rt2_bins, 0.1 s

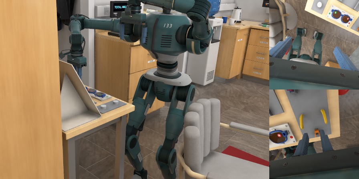R 410 -315 54, 0 0 -100, -18 -98 0, 30. L 352 -10 304, 0 0 -100, 0 -100 0, 110. Base. Camera 1508 705 564, -80 -48 -36, -53 85 5

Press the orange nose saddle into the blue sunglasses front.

0 128 128 128 128 128 128 186 128 128 128 128 128 128 0 128 128 128
